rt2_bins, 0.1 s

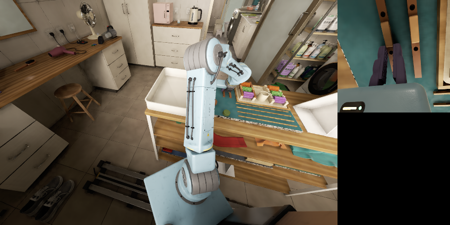R 404 -449 31, 36 -30 -88, -64 -77 0, 11. Base. Camera 11 151 493, 60 -28 -75, -43 -91 0

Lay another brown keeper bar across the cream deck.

0 128 128 132 128 128 128 255 128 128 128
